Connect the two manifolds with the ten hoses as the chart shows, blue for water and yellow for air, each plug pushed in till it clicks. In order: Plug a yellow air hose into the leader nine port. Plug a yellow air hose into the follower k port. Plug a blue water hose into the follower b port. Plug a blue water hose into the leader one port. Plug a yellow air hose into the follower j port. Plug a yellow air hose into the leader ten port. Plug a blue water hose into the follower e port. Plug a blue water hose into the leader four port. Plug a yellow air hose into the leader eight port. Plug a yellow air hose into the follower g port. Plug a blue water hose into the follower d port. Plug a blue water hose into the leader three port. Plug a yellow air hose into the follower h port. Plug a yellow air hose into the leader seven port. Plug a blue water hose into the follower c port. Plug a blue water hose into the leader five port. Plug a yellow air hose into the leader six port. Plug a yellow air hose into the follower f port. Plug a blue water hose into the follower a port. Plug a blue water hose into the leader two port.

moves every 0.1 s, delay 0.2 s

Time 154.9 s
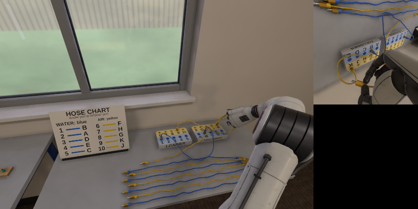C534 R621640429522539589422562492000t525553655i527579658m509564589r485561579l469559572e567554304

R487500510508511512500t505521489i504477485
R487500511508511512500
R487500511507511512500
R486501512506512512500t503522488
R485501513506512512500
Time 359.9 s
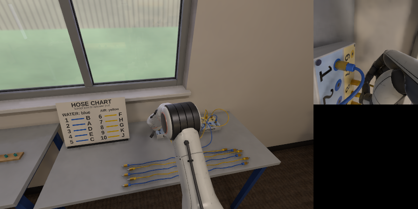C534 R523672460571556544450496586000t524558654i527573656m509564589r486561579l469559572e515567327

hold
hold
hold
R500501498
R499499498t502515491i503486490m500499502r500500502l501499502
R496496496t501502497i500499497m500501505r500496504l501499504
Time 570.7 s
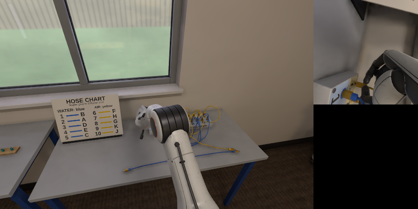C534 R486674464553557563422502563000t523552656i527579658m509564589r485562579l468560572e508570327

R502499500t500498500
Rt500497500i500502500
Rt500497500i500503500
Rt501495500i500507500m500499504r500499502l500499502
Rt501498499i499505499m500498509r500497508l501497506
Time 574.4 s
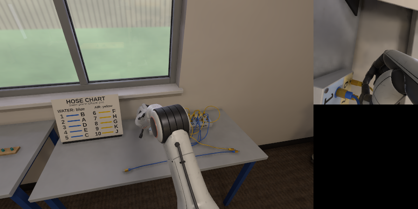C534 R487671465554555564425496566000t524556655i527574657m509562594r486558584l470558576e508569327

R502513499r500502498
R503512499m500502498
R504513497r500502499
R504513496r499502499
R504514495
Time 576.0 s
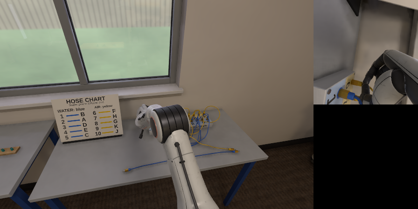C534 R487672465554556563425496566000t524556655i527574657m510564589r485561579l469559572e508570328

R496492492t500489500i498514499m499498514r500499509l502496509
R490484487t500487501i498515500r500499507l501498508
R486478482i499510501r500500503l500500505
R488477481500501501500t500497500i499502500m500500503r500500503l500500502
R493476482501502503500i500499500r500500503l500500502
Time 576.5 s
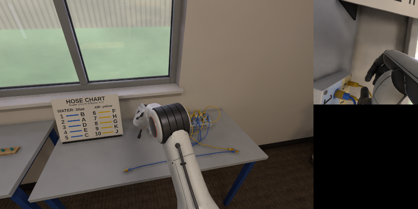C534 R484667461553556564425496566009t524545654i525589656m509562603r486558589l470555582e507567324

R502473481502507507500r500500503
R511471479503511510500m500500501r500499502
R520475481504514511500r500499502
R527482485504515511500
R529488488503516510500
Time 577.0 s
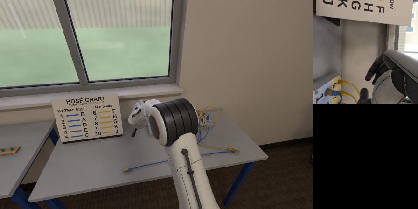C534 R484653450553559560434485573010t524544654i525589656m509562605r486557593l469555585e508556314

R530490489503516509500
R529492490503515509500
R529494490503516510500
R528495490504516509500
R528496490504516509500
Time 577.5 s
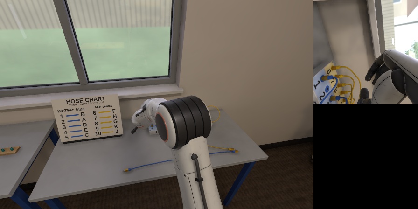C534 R499648444555567549461469586010t524544654i525589656m509562605r486557594l469555585e512551307

R526496490504516509500
R527497490505516508500
R526498490505515508500
R526499491505515508500
R525498491505516508500
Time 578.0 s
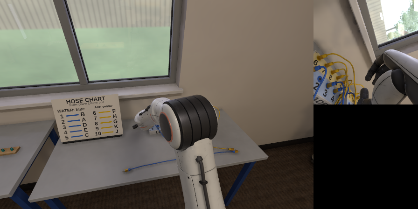C534 R514647438555573539493457590010t524544654i525589656m509562605r486557594l469555585e514549305

R524499491505516508500
R524498491506516507500
R524499491506516507500
R524499491506516507500
R523499492506516507500
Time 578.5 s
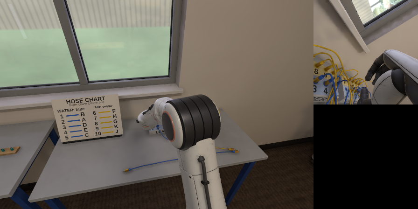C534 R526646433553579532526449582010t524544654i525589656m509562605r486557594l469555585e516548305

R522499492506516506500
R522500492507516506500
R522500492507516506500
R522500491507516506500
R521499492507515505500
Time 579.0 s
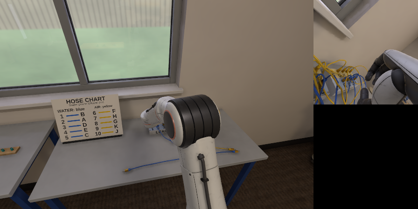C534 R537647429550582527552446566010t524544654i525589656m509562605r486557594l469555585e517549307

R521499492507516505500
R521500491507516505500
R520500492507516504500
R520500492507516504500
R520499492508516504500
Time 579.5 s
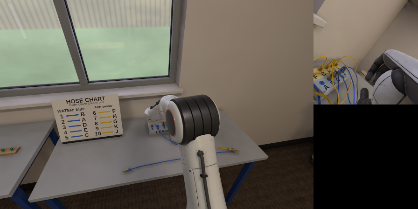C534 R550647424548584524576446536010t524544654i525589656m509562605r486557594l469555585e518551310

R520500491508516504500
R519500492508516504500
R519501493507516504500
R520501493507516503500
R519501492507516503500
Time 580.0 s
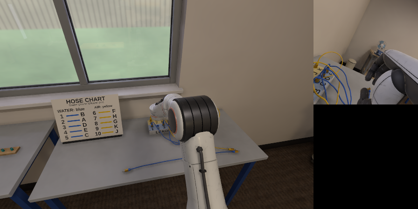C534 R559647420548585523586450506010t524544654i525589656m509562605r486557594l469555585e520554314

R519501492508516503500
R519501493508516503500
R519502493508516503500
R519502492507516502500
R519503492507516502500
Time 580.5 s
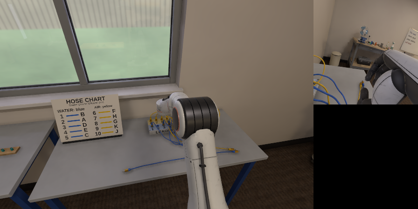C534 R571648416549585521586459469010t524544654i525589656m509562605r486557594l469555585e522557319

R519503493507516502500
R518504493507516502500
R518505493507516502500
R519506493507517502500
R519507493507517502500
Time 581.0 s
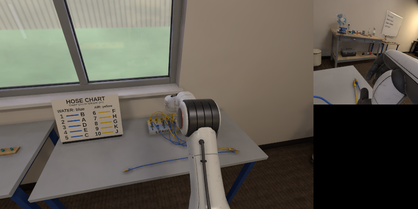C534 R581651412551584517573469439010t524544654i525589656m509562605r486557594l469555585e527562325

R518508493507516501500
R518509493506516501500
R518510493506517501500
R517512494506517501500
R517514494506516501500
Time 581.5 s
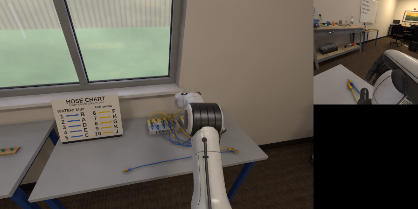C534 R590655409553584513553479418010t524544654i525589656m509562605r486557594l469555585e533569331

R517516494506517501500
R517517494506517501500
R517518494506516501500
R516519494505516501500
R516521495505517501500
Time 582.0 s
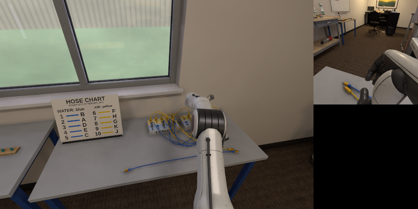C534 R600664405554584503520491402010t524544654i525589656m509562605r486557594l469555585e541580338

R516523496505516501500
R514522496504511501500
R512519497503505500500
R507509498502501500500
R501502499
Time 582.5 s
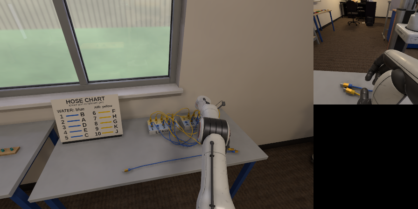C534 R608677403553585495493499400010t524544654i525589656m509562605r486557594l469555585e549594343

hold
hold
R500499499500500500500
hold
R504503500
R511510501500501500500
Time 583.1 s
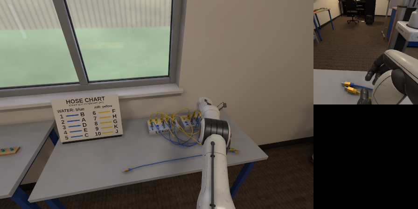C534 R610678403553585496492500400010t524544654i525589656m509562605r486557594l469555585e551595343

R516516501500502500500
R516518500500502500500
R514517500
R511514499
R507511499
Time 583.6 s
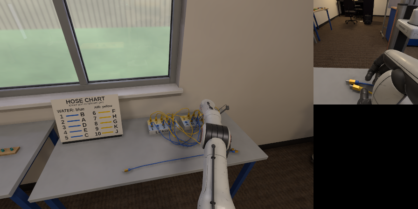C534 R615684403552585495490500401010t524544654i525589656m509562605r486557594l469555585e554604345

R503508499
R501505499
hold
hold
hold
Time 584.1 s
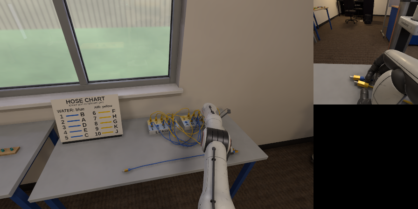C534 R619691403553585494490500401010t524544654i525589656m509562605r486557594l469555585e556610345

hold
hold
R499499499
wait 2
R498499498
R498500498
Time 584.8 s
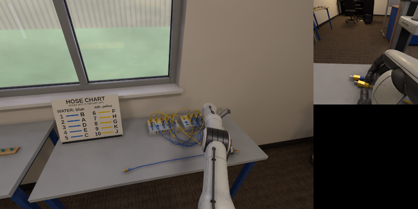C534 R619691403553585495490500401010t524544654i525589656m509562605r486557594l469555585e556609345

Ri499499500
Ri499499501
R499499499
hold
hold
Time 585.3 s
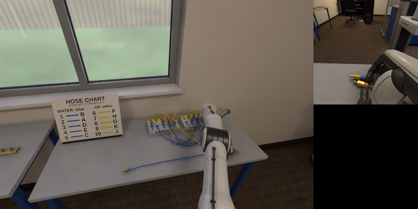C534 R619691403553585495490500401010t524544654i525589657m509562605r486557594l469555585e556609345

Rt500502500i500496499
Rt500505500i501494499
hold
Ri500495500
Rt500502500i500495500
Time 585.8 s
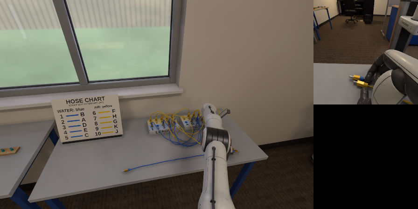C534 R619691403552585495490500401008t524545654i525587657m509562605r486557594l469555585e556609345

Rt500502500i500495500
Rt500503500i501495500
Rt500504500i501495500
Rt500504500i501495500
Rt501504498i501495497r500500499l501500499
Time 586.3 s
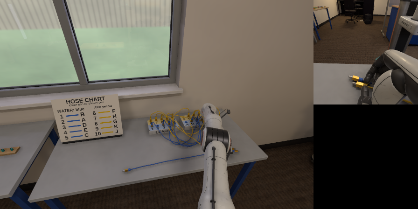C534 R619691403553585495490500401000t524551654i526579657m509562605r486557594l469555585e556609345

Rt502513494i502487492m500500496r500501496l501501497
Rt503521489i504480487r500500496l501501496
Rt503523488i504478486m500500495r500500496l501501496
R499496499t503519490i504482489m500500495r500500496l501501496
R499493499t502515493i503486492r500500496
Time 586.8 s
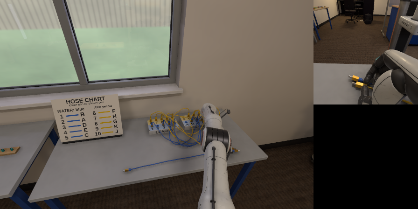C534 R619691403553585495490500401000t524551655i526578657m509562602r486557591l470556582e556609345

R500490499t501512495i502489494m500500496r500501496l500501497
R500488498t501512494m500500496r500501496l500501497
R500483499m500500496r500501496l500501497
R500480499m500500496r499501496l500501497
R499480499t501513494i502487493m500501496l500501497
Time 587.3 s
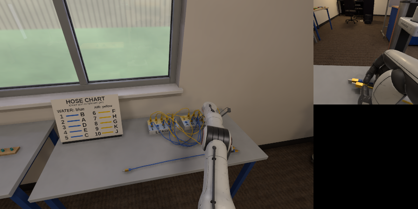C534 R619688403552585495490500401000t524551656i526578658m509562595r486558585l470558577e555606345

R499482499t501512494i502488493r499502498
R499488499m500502498
Rr500502499
hold
hold
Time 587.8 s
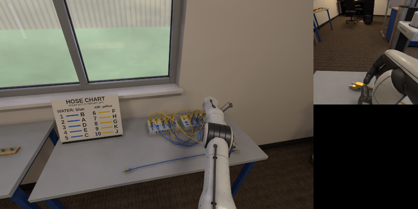C534 R618679403552585495490500400000t524551656i526578658m509563590r486559580l469559573e555601344

R498487500500499500500
R497476502499497500500
R495471504497491501500i503487493
R494475504495485501500t502515492i503485491
R493476505495483501500t502517491i503483490
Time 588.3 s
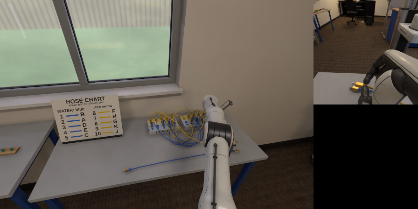C534 R618674404553585496492500400000t524551656i526578658m509564589r486560580l469559573e554599343

R492478505494483501500t502519490i503481488
R492479505494483501500t503521489i504480487
R492480506494483501500t503523487i501478485
R492481507494484501500
R492482507493484501500
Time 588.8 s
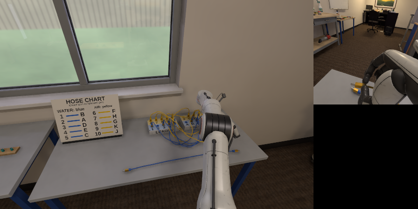C534 R614662407550586503523490403000t524552656i528578658m509564589r486560580l469559573e548585339

R492483507493483501500
R492484507494483500500
R491485508494483500500
R490486509493483500500
R490487509493484500500
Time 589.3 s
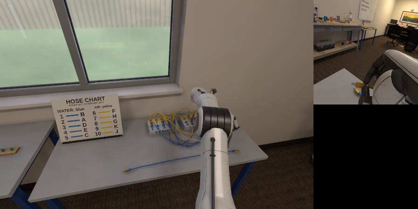C534 R610652412547588507553479418000t523552656i526578658m509564589r486560580l469559573e543575334

R490489510493484500500
R490490510493484500500
R490492510492483499500
R489492511493483499500
R488493511492484499500
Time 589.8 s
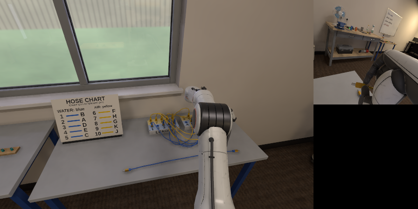C534 R605647417544589509574470440000t523552656i526578658m509564589r486560580l469559573e538568330

R489493511492484499500
R489495511492484499500
R489496511492484499500
R489496512492484498500
R489497511492484498500
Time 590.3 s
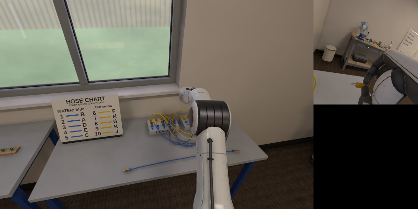C534 R598643425543590508588460475000t523552656i526578658m509564589r486560580l469559573e535564326

R488497512492484498500
R488497512492484498500
R488498512492484497500
R489499511492484497500
R488499512492484497500
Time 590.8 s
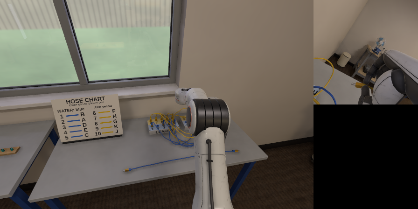C534 R592642432545589506589455509000t523552656i526578658m509564589r486560580l469559573e533561324

R488498513492484497500
R488498512492484496500
R488498512492485496500
R488499512492485496500
R488499513492484496500t505523488
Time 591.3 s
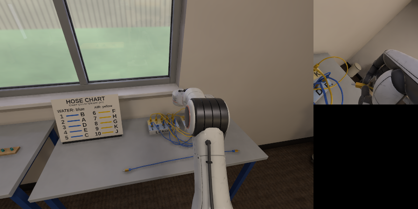C534 R586642439550587504578453542000t523552656i526578658m509564589r486560580l469559573e531560322

R488499513492484495500
R487499513493484495500
R486500513493485495500
R487499513493485495500
R487499514493484494500
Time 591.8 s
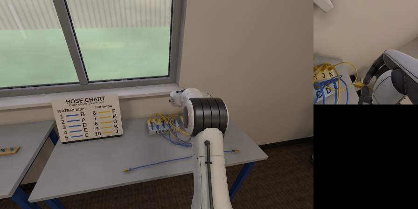C534 R579642447556582506557456570000t523552656i526578658m509564589r486560580l469559573e530559322

R487499514493484494500
R486500514493485494500
R486500514493485493500
R486501514494485493500
R485502515494484493500
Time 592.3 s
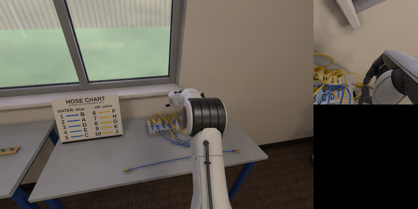C534 R573641454563577510532463587000t523552656i526578658m509564589r486560580l469559573e529559322

R484502516494484493500
R485503516494485493500
R484504516494485492500
R483507516495484492500
R483508517495484492500
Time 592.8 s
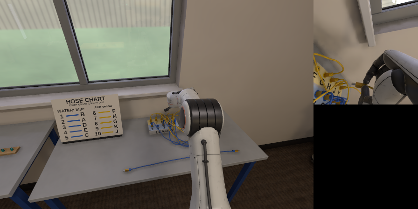C534 R564643464570568520498474597000t523552656i526578658m509564589r486560580l469559573e528561324

R484513516494485492500
R485517515494486493500
R490519511496490495500
R494519506498494497500
R498511502
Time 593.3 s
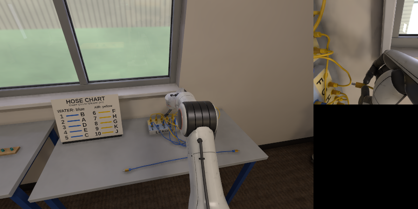C534 R555649474574559532468489594000t523552656i526578658m509564589r486560580l469559573e527567329

R500502500
R501499499
hold
hold
hold
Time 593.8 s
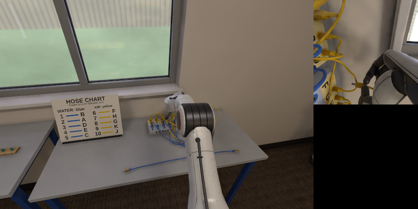C534 R553654476574558535463492592000t523552656i526578658m509564589r486560580l469559573e527570331

hold
R500500498t506523487
R498503496
R496508494499500499500
R497515496
R499522499499500498500
R501524502
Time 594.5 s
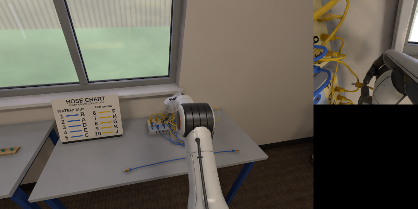C534 R553656475574558535463492592000t524552656i526578658m509564589r486560580l469559573e527570331

R502521505t504524487i505477485
R502517504
R501514501
R500508497t504522488i505478486r499501499
R499504494t503518491i504482489m500500498r499502498l500501499
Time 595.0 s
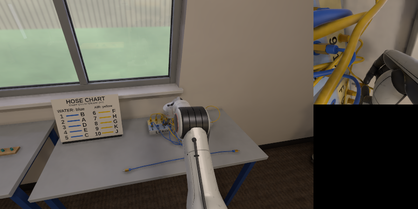C534 R553667476575557534463494593000t524552656i526578658m509564589r486560580l469559573e526576336

R498500491t502513493i503486492m500501498l500501498
R498500490t502512494i503487493m500500499
R499500495t502513493i503486492l501500500
R501499501t502515493m500499501
R502500506t503517492i503483490r500500501
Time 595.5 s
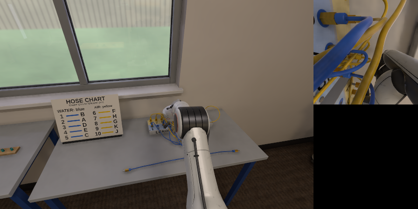C534 R552671474575557534462494592000t524552656i527578658m509565587r485562578l468560571e526575335

R503498508
R502499505t503518491i504482489l500499501
hold
hold
R501498499l501500500
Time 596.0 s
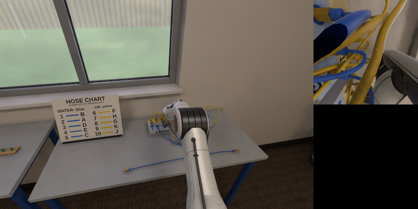C534 R553671476575557534463494593000t523552656i526578659m509564588r485562579l468560572e526578337

hold
hold
hold
R501499499
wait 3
R501500499
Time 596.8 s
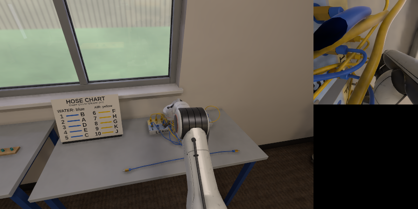C534 R553671476575557534462494592000t523552656i526578659m509564588r485562579l468559572e526578337

R501502499
R500504499
R500504499
hold
Rt504521489i505480487
Rt504523488i505478486
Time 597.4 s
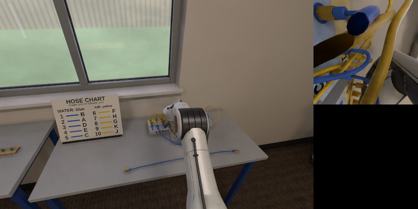C534 R553672477575557534462494592000t523552656i526578659m509564588r485562579l468559572e526578337

Rt504524487i505477485
hold
R501500499
R500497499
hold
R498497499
R498499499
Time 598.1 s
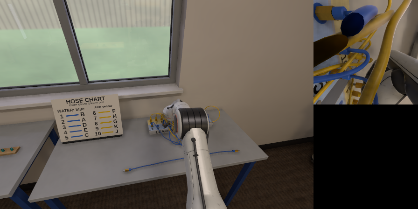C534 R553671476575557534462494592000t523552656i526578659m509564588r485562579l468559572e526578337

R499501499
R501502499
hold
R501502499
R501503499
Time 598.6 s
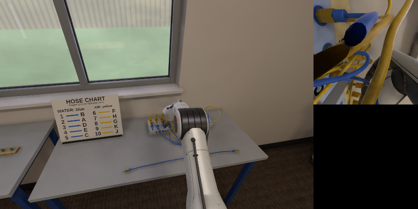C534 R552672476575557534462494592000t523552656i526578659m509564588r485562579l468559572e526578337

hold
hold
R500500499
R501497499
R502496500
R502497501
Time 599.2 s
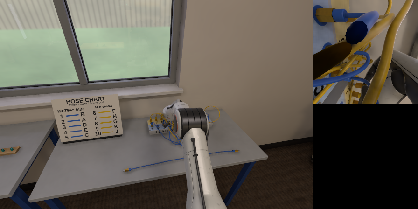C534 R552672477575557534463494592000t523552656i526578659m509564588r485562579l468559572e526578337

R501499500
R500501499
R501501499
R501501500
R501501499
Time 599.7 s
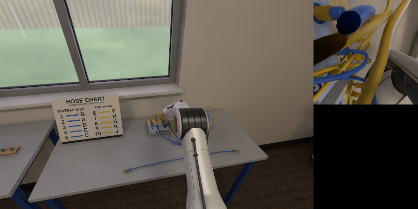C534 R553671477575557534462494592000t523552656i526578659m509564588r485562579l468559572e526578337

R500502498
hold
hold
hold
R501503498503500500500
